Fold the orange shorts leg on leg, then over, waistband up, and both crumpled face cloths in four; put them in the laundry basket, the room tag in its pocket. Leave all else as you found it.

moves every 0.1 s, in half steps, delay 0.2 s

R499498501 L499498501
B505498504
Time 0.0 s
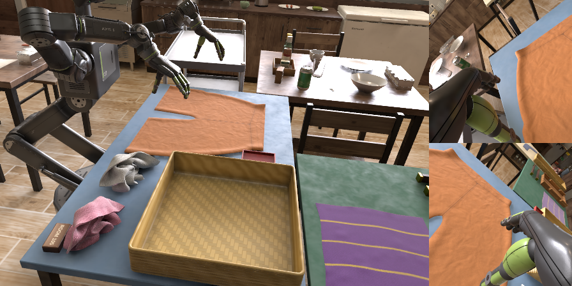C531 R464621537499600500600501491096t515488623i521606624m504606625r487607622l472604602e377559496 L497616629500600499401500510096t515512623i521394624m504394625r487393622l472396602e450597700

B517492512
B531486522
B539482528
B537482527
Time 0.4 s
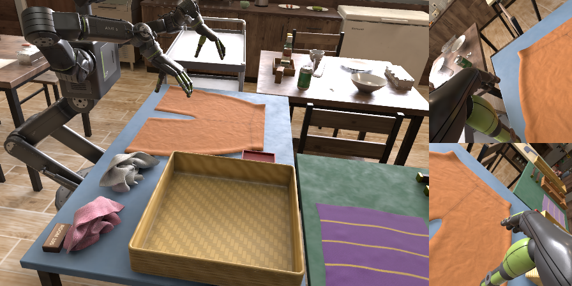C531 R471620537500600499600500494096t515488623i521606624m504606625r487607622l472604602e387559493 L501615631501600499400501507096t515512623i521394624m504394625r487393622l472396602e453597700

B527487519
B511495508
hold
hold
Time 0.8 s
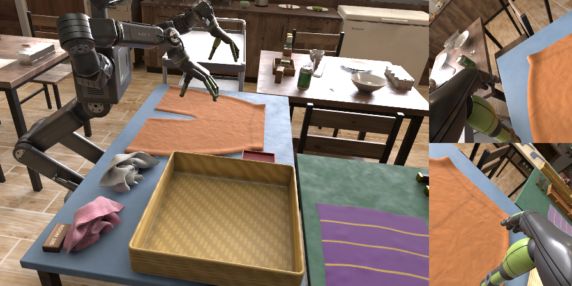C531 R490622535498600500600502500096t515488623i521606624m504606625r487607622l472604602e405559488 L514616631499600500400499501096t515512623i521394624m504394625r487393622l472396602e459597698

hold
hold
hold
hold
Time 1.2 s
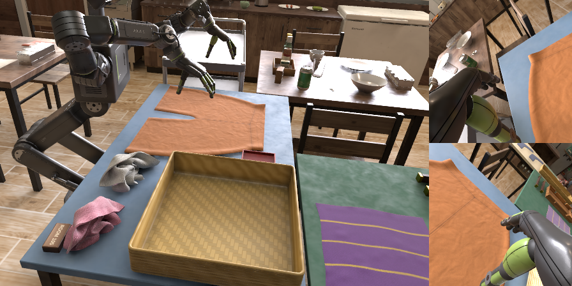C531 R487621537499600500600501500096t515488623i521606624m504606625r487607622l472604602e405559488 L511615632500600499400500501096t515512623i521394624m504394625r487393622l472396602e459597698

hold
hold
hold
L494498503500504500500
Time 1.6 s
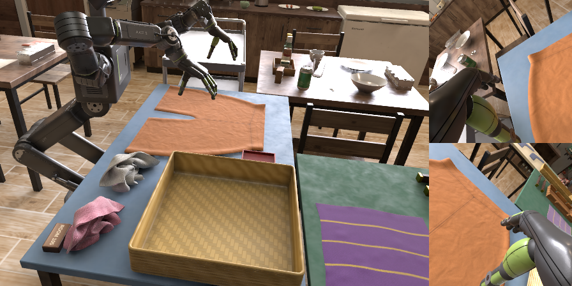C531 R488621536499600500600501500096t515488623i521606624m504606625r487607622l472604602e405559488 L512616632500600500400500501096t515512623i521394624m504394625r487393622l472396602e459597698

L490500504500508500500t500499500r500502500l500501501
L480500508500514500500t500494502i500503501m500502500
L472498514500520500500t500497501m500503500r500503500l500502501
L463500517500526500500
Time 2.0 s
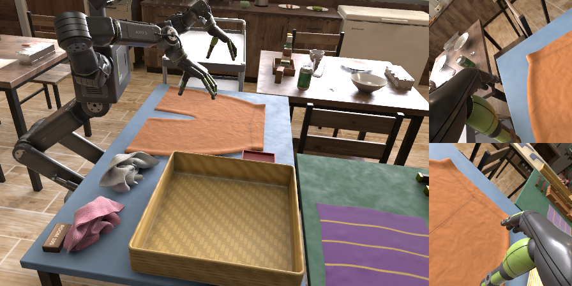C531 R488621536499600500600501500096t515488623i521606624m504606625r487607622l472604602e405559488 L510616632500600500400500507096t515510624i521395624m504394625r488395622l472397603e458598700

L459502518500530500500t500499500i500502500m500503500r500503500l500502501
L459504518500530500500t500494501i500503501m500501500
L460506517500530500500t500498500i500503500m500504500r500503500
L462506515500530500500t500491502i500506501l500502501
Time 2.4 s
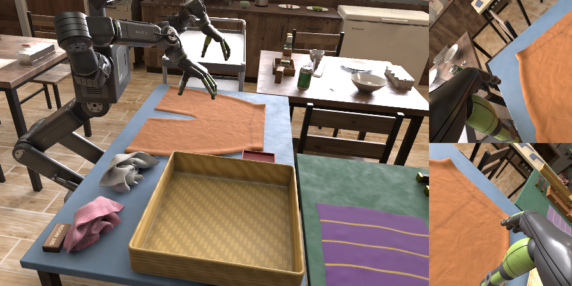C531 R488621536499600500600501500096t515488623i521606624m504606625r487607622l472604602e405559488 L502617636500600500404500528093t515506625i521399625m504398625r488398622l472399604e453601708

L462508515500532500500t500500499i500503500m500504500r500503500l500499500
L462508515500532500500t500490501i500503501l500502501
L460510514499530501500t500501499i500501499m500503500r500503500l500499500
L462510512499530501500t500492501i500505500m500504500l500504502
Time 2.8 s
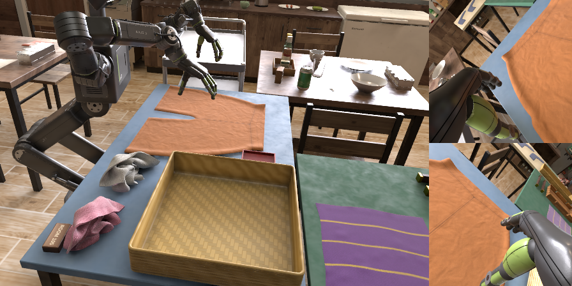C531 R488621536499600500600501500096t515488623i521606624m504606625r487607622l472604602e405559488 L494619639501600500413501549083t515501625i521403626m504402625r488401622l472399604e446604715

L462512512501530501500t500502499i500500499r500504500l501500500
L462514512501530501500t500496500i500500501l500504502
L463514511500530500500t500487500i500506501m500504500r500503500l500504502
L465514510500532500500t500497500i500502500m500502500r500502500
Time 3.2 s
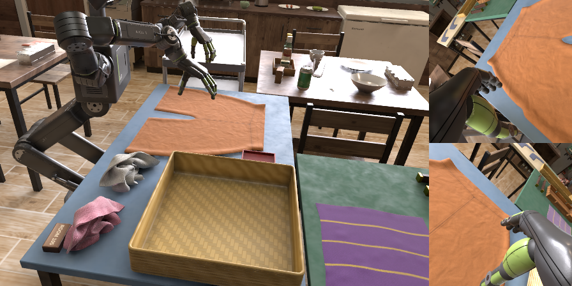C531 R488621536499600500600501500096t515488623i521606624m504606625r487607622l472604602e405559488 L486621641500600500426500567077t515497625i521405626m504405625r488405621l472401605e440608720

L465514510500532500500t500488500i500508500m500505500r500503500l500504502
L465516510500530503500t500508499i500498499m500502500
L465514510499530501500t500502499r500504500l500503501
L465516507500532500500t500491499i500503500m500505500
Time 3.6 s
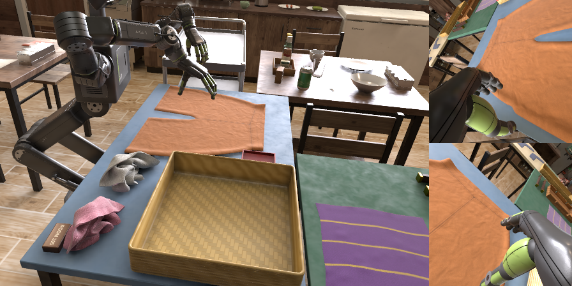C531 R488621536499600500600501500096t515488623i521606624m504606625r487607622l472604602e405559488 L478625644500600500444500583062t515488625i521412626m504410625r488408621l472407608e435611724

L465520507500532500500t500501499i500502499m500504500r500504500l500503501
L466524505500530500500e477504511
L466526505501530501500t500505500i500502499m500502500r500504500l501504501
L467530507501530501500t500496500i500501500m500501500
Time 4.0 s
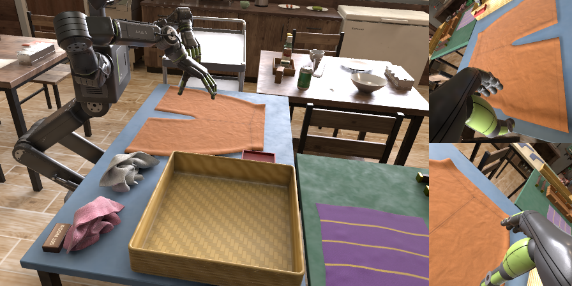C531 R488621536499600500600501500096t515488623i521606624m504606625r487607622l472604602e405558488 L471629645501600500464501593062t515490624i521412625m504414625r488412621l472410609e430613727

L467534507499532501500t500486500i500504501m500503500r500504500l500504500
L466534505499532501500t500495500i500504500m500502500
L466534505500530500500t501486498i500511499m500506499r500503500l500503500
L472532505500526500500t500502500i500501500m500501500
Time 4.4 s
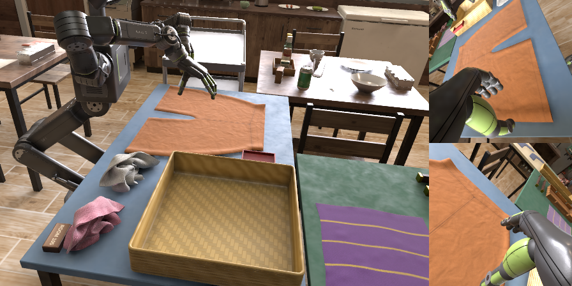C531 R488621537499600500600501500096t515488623i521606624m504606625r487607622l472604602e405558488 L464636646500600499487501599051t515482624i521416626m504416625r488416621l472415609e425615729

L477528503501524501500t500505500i500500501r500502500
L483522503501518501500i500499501m500501501
L490512501500510500500i500501500m500502500
L494504500500504500500
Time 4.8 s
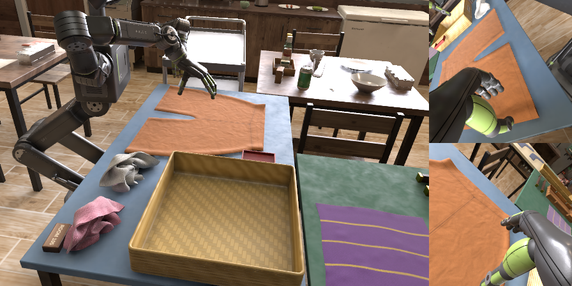C531 R488621536499600500600501500096t515488623i521606624m504606625r487607622l472604602e405558488 L459643647500600500504500600051t515485624i521419626m504418625r488419621l473417610e423617730

hold
hold
hold
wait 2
R500498497
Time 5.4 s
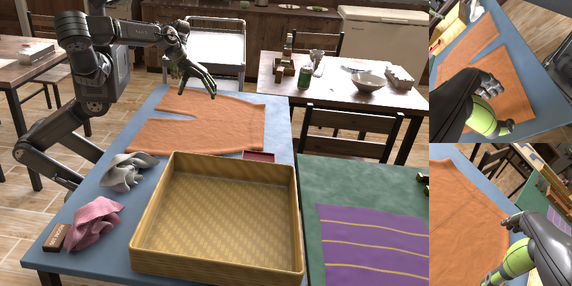C531 R488621536499600500600501500096t515488623i521606624m504606625r487607622l472604602e405558488 L458644647500600500506500600051t515486624i521420626m504420625r488419621l473417610e423617730

R503494489501502499500
R506488480504506496500
R509484469506508494500
R512480458507508493500
R512476446510510493500
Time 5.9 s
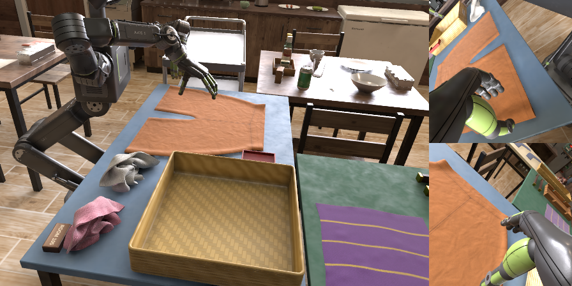C531 R489619533502600502600498496096t515488623i521606624m504606625r487607622l472604602e403561486 L458643647500600500506500600051t515486624i521420626m504420625r488419621l473417610e423617730

R512476438511514492500
R512478429514514492500e469542471
R511482422517514492500
R509488415517516492500
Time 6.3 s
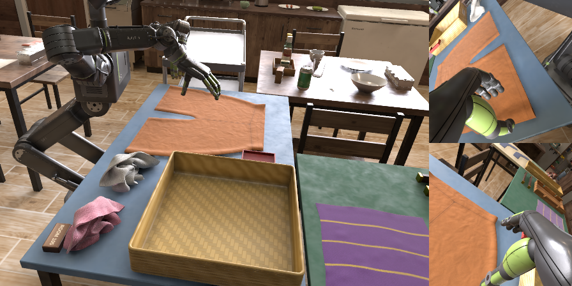C531 R492614520508599511599493487096t515488623i521606624m504606625r487607622l472604602e397569480 L458644647500600500506500600051t515486624i521420626m504420625r488419621l473417610e423617730

R508496414520516492500
R509506415521514493500e482578470
R512520421524510493500e489582474
R515534429526508495500e500592477
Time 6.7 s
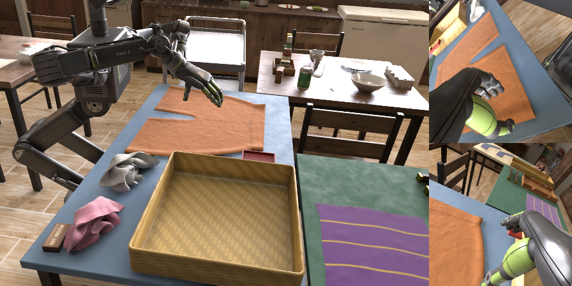C531 R495613502516596524596491475096t515488623i521606624m504606625r487607622l472604602e392585472 L458643647500600500506500600051t515486624i521420626m504420625r488419621l473417610e423618730

R520544441525504497500e513600482
R527556459527500499500e527598487 L501500501
R536566479527496499500e538600496
R547572502525492500500e554598506
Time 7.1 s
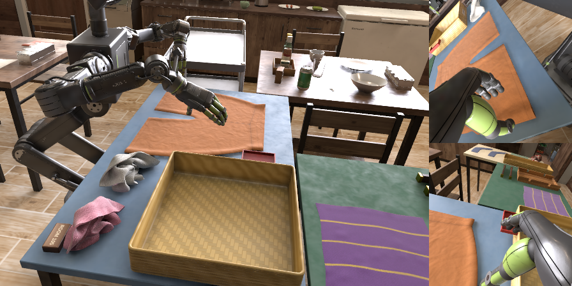C531 R499622490519588543595494470096t515488623i521606624m504606625r487607622l472604602e395605469 L458643647500600500506500600051t515486624i521420626m504420625r488419621l473417610e423618730

R558570527523486500500e569590516
R566566553520480500500e582580526
R571562578517474500500e592570536
R577558601510468499500e599556546
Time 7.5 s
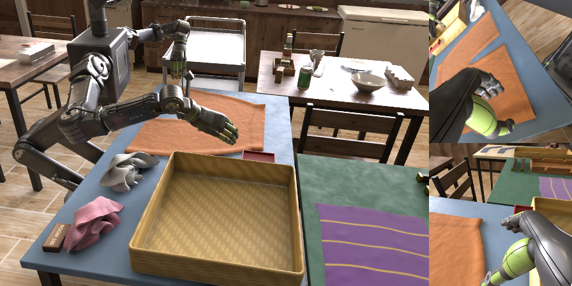C531 R510637495513579560598499479096t515488623i521606624m504606625r487607622l472604602e409625472 L458643647500600500506500600051t515486624i521420626m504420625r488419621l473417610e423618730

R580556624503464494500e604542555
R581550639494458489500e606524562
R577544652487454484500e605512570
R568532658482452481500e604498577
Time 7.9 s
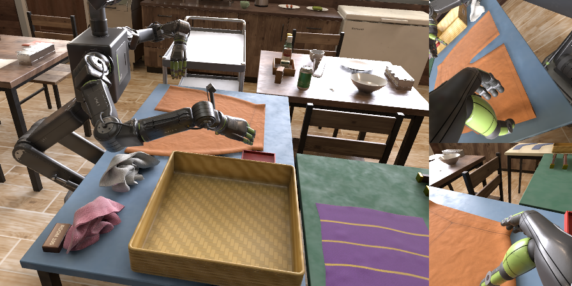C531 R527650520498577564600497507096t515488623i521606624m504606625r487607622l472604602e431634484 L458644647500600500506500600051t515486624i521420626m504420625r488419621l473417610e423618730

R560522660478452477500e597484581
R551510655472454474500e588472584
R541500645471456473500e579464585
R534494635468456470500e569458587
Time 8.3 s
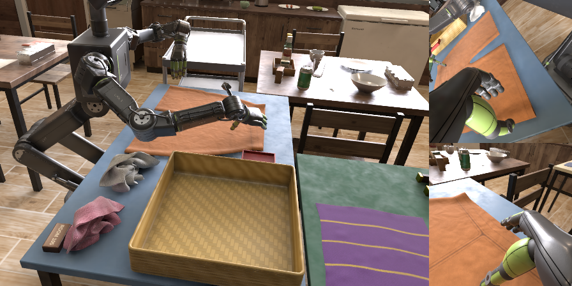C531 R540656553490587548589486543096t515488623i521606624m504606625r487607622l472604602e452632502 L459644647500600500506500600051t515486624i521420626m504420625r488419621l473417610e423618730

R529488620468460470500e557452584
R523484609465462470500e547450582
R520480592465464470500e538448578
R519476579468468470500e528448571
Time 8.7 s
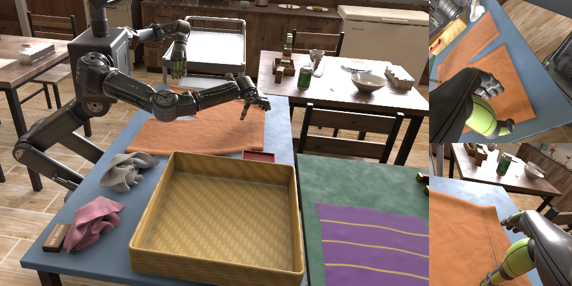C531 R547655579498597524568484572096t515488623i521606624m504606625r487607622l472604602e465621520 L459644647500600500506500600051t515486624i521420626m504420625r488419621l473417610e423618730

R516470568469472471500e519452565
R514470557471476473500e515454558
R512472547473478476500e509458555
R511472537478482480500e507468550
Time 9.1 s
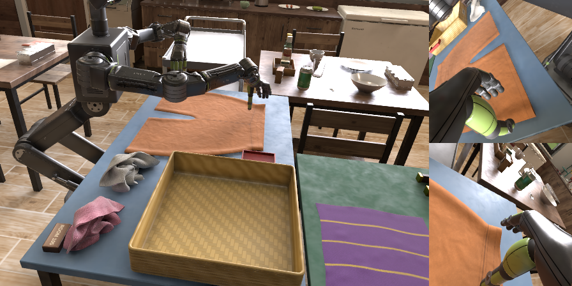C531 R552650594516599502547491588096t515488623i521606624m504606625r487607622l472604602e470611535 L459644647500600500506500600051t515486624i521420626m504420625r488419621l473417610e423617730

R510474527483486483500e503474537
R505478520486488486500
R503486511490492490500
R500492506494496494500
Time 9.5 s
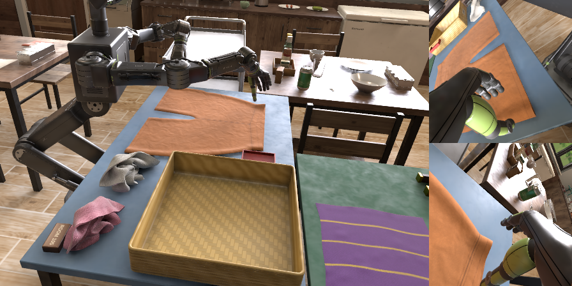C531 R555645600530595490535499594096t515488623i521606624m504606625r487607622l472604602e470604543 L459644647500600500506500600051t515486624i521420626m504420625r488419621l473417610e423617730

R499494501
R497496500
hold
hold
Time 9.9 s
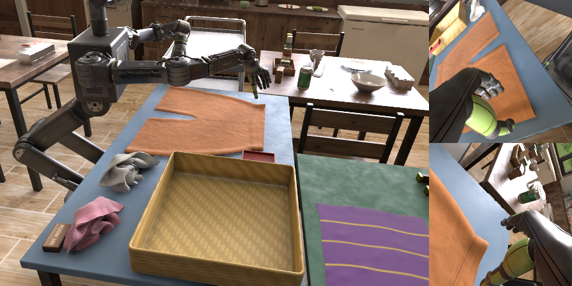C531 R555644601532594488534500594096t515488623i521606624m504606625r487607622l472604602e471604544 L459644647500600500506500600051t515486624i521420626m504420625r488419621l473417610e423617730

hold
hold
R496496496
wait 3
Rm500499500
R499500499m500499500r500498500l500498501 L499502499
R499504499t500508502i500496501m500498500 L497506500
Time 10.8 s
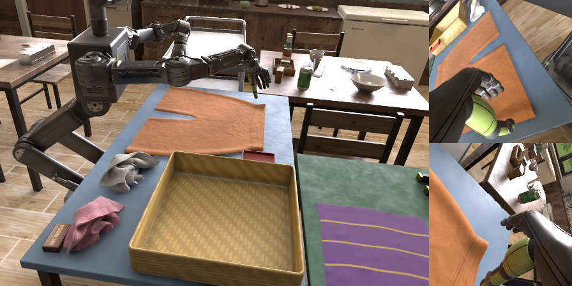C531 R555644601532594488534500594096t515488623i521606624m504606625r487607622l472604602e470604544 L459644647500600500506500600051t515486624i521420626m504420625r488419621l473417610e423617730

R499508499500498500500t500504501m500495500r500496500l500497501 L496508499
R499510499t500510503i500494502m500495501r500497500l500498501 L496510499497502500500
R500510500t500519503i500489502m500492500r500495500l500497502 L496510499
R500510500t500504501i500497501m500499500 L497512500
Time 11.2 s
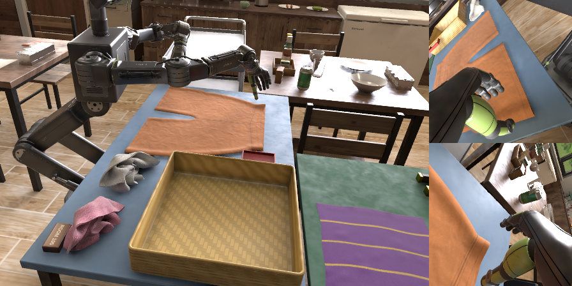C531 R555646601532594489533500594093t515494625i521601625m504602625r488603622l472601604e471605544 L458646647500600499507501600051t515486624i521420626m504420625r488419621l473417610e422618731

R499512499t500511501i500494501m500498500r500495500l500496502 L497512500
R499512499500498500500t500492498i500503499 L497512500500502500500
R500512500t500505500i500497500m500495500r500496500l500497501 L497512500
R500512500t500493498i500502499m500496500r500497500l500499500 L497512500497500500500
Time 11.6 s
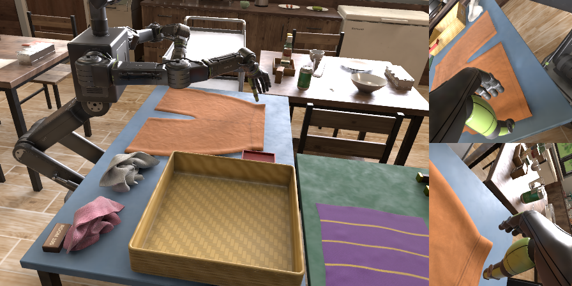C531 R555649601532594489532500595076t515505627i521594627m504598626r488597622l472597606e471606545 L458649648500600499508502600051t515486624i521420626m504420625r488419621l473417610e420618731

R500512500t500497499i500500499m500496500r500495500l500496502 L496512499497500500500
R499510499t500496499m500496500 L496512499
R499510499501498499500t500501499i500493499m500496500r500495500l501495502 L497512500
R499512499i500497499m500495499 L497510500499502499500
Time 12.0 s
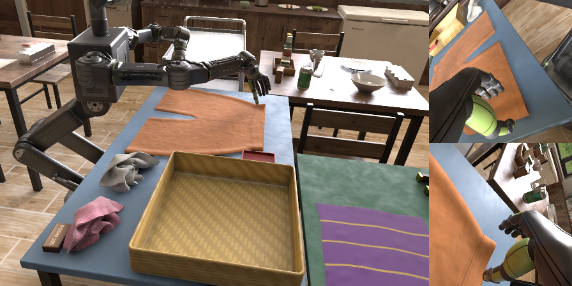C531 R555652602532594489532500595079t515500625i521595626m504593626r488592622l472594608e471608545 L458652648500600497508503600051t515486624i521420626m504420625r488419621l473417610e419619732

R500512500t500507500i500497500m500495500r500495500l500496501 L497512500
R500510500t500504500i500495500m500495500 L497512500499502501500
R500510500t500504500m500495500r500495500l500496500 L497512500499500501500
R499512499500498500500t500503500m500496500 L496512499
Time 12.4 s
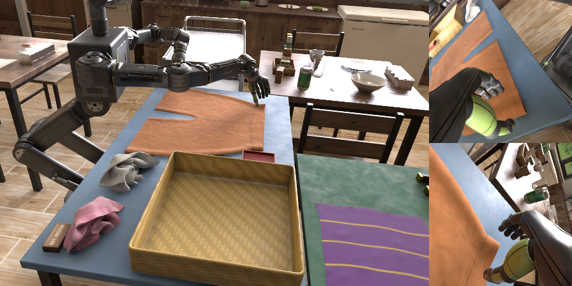C531 R556654602532594490531500595068t515505625i521589626m504587625r488587622l472588609e471610546 L457655648500600496509504600051t515486624i521420626m504420625r488419621l473417610e417620732

R499512499t500503500i500495500m500496500r500496500l500496500 L496512499499502499500
R499510499t500504500m500497500r500497500 L497510500
R500508500t500504500i500496500m500497500r500497500l500498500 L497508500
R499504499t500504500 L497506500
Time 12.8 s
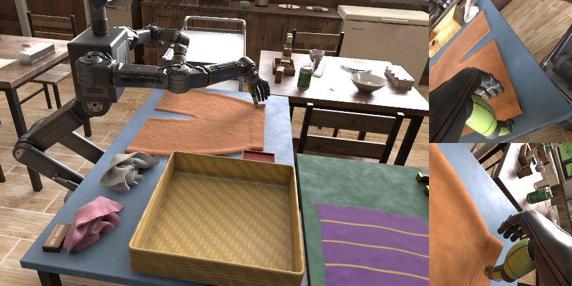C531 R556657602532594490530500595059t515509625i521582625m504582625r488582622l472584609e471612547 L457658648500600495510505599051t515486624i521420626m504420625r488419621l473417610e416620732

R499502499t500505500i500497500m500498500
Rt501515498i500491499m500496499
Rt500504500i500498500m500499500
Rt500497500i500503500m500501500
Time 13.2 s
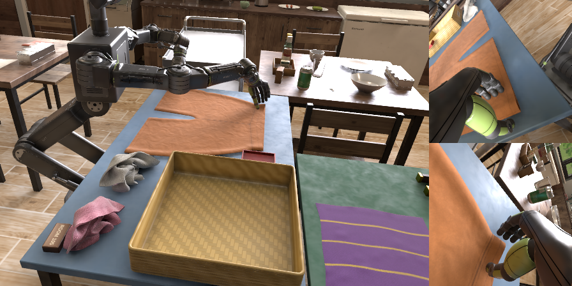C531 R556659602532594490530500595047t515516624i521578625m504579625r488581622l472583609e471612547 L457659649500600495510505599051t515486624i521420626m504420625r488419621l473417610e416620732

hold
hold
hold
L497498497
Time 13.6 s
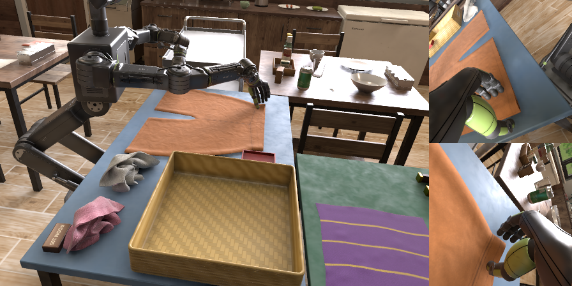C531 R556659602532594490530500595051t515514624i521580625m504580625r488581622l472583609e471612547 L457659649500600495510505599051t515486624i521420626m504420625r488419621l473417610e416620732

L496496496
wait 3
L499500499
R500502497 L499502499
R500504497 L499504499
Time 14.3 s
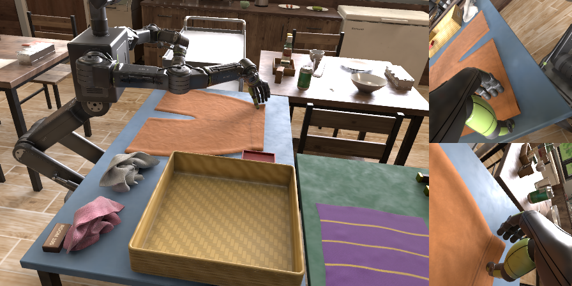C531 R556659602532594490530500595052t515514624i521580625m504580625r488581622l472583609e471612547 L457659648500600495510505599051t515486624i521420626m504420625r488419621l473417610e416620732

R500504497 L499504499
R500504497 L499504499
R500504497 L499504499
R500504497 L499504499
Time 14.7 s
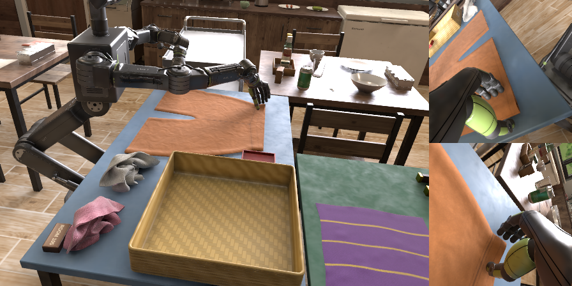C531 R557660602533594490530500595052t515514624i521580625m504580625r488581622l472583609e471613548 L457660648500600495510505599051t515486624i521420626m504420625r488419621l473417610e416620732

R501504499
R501506499 L499504499499500501500
R500506497
Rt499500500 Lt499501500
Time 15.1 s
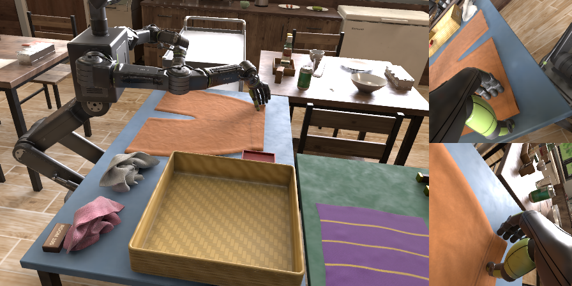C531 R557661602533594490530500595052t516513624i521580625m504580625r488581622l472583609e471614549 L457660648500600495510505599051t515486624i521420626m504420625r488419621l473417610e416621732

Lt499501501
hold
R500506497
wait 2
L499504499500500500500
R501506496500498500500t499501500i501500501
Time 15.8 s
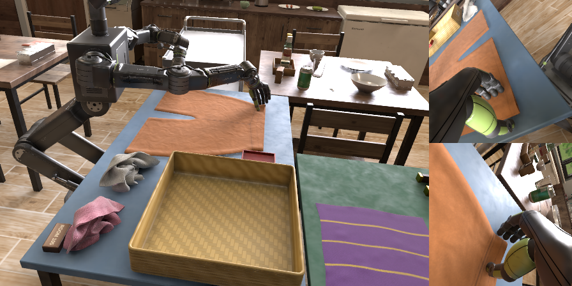C531 R557661602533594490530499595052t515513624i521580625m504580625r488581622l472583609e471614549 L456660648500600495510505599051t515486625i521420626m504420625r488419621l473417610e416621732

R500506494501498499500 L500504497503500500500t500502500
R499506496501498499500
R499508496503498500500 L500504497503500500500
R500508497503498500500 L499504499503500500500
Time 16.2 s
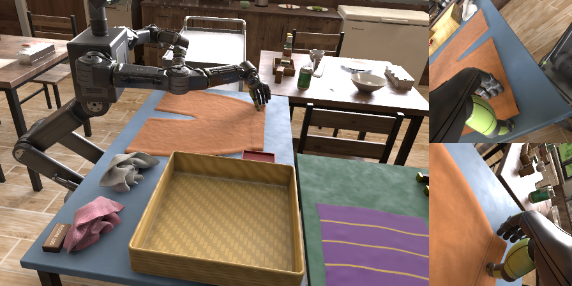C531 R557661602533594491530498595052t515513624i521580626m504580625r488581622l472583609e471614548 L457660648500600497509503600052t515486625i521420626m504420625r488419621l473417610e417621732

R500506497
R500506497501500499500i500501499 Lt500500499
R500506494t501506500i500496499m500499500r500493500l500493500 Lt500496499i500502499m500501500r500506500l500507500
R499506493t502518498i499490499m500496500 L499504496t501483498i500509499m500504500
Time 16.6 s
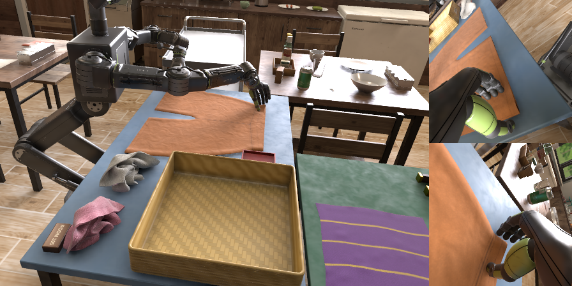C531 R557661602534594493529497596052t514513624i521580626m504580625r488581622l472583609e471615548 L456660648500600498509502600053t515488625i521420625m504420625r488419621l473417610e417621732

R499506493t503531493i499484497m500492498 Lt500495500i500505500l500503500
R499506493t504540487i499479495m500488497r500496500l500496500 L499502496t501490499i500507500m500503500r500504500l500503500
R499506493t504532488i500482495m500487497r500494500l500494500 L499504496t502478494i500514498m500508499r500505500l500505500
R499502493t501512496i500490498m500491499r500492500l500492500 L497504494t504463486i500522494m500512497
